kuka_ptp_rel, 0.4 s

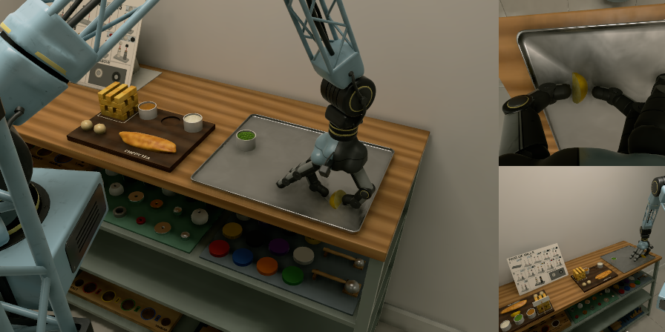R joints 47 50 -5 102 7 27 -119, 476 -519 867, -1 -2 -100, 45 89 -2, 34, tips 0 -30 158, 30 125 156, 0 27 159, -30 123 159. Torso joints 607. Camera -404 -405 1600, 80 8 -60, 10 -99 1

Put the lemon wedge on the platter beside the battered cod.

PTP_REL {A1 0.01, A2 0.28, A3 0.03, A4 -0.25, A5 -0.01, A6 -0.01, A7 0.03}
GRIP(29.9)
SET_thumb({thumb_x 0.0, thumb_y 3.9, thumb_z -0.1})
SET_middle({middle_x 0.0, middle_y -3.2, middle_z -0.6})
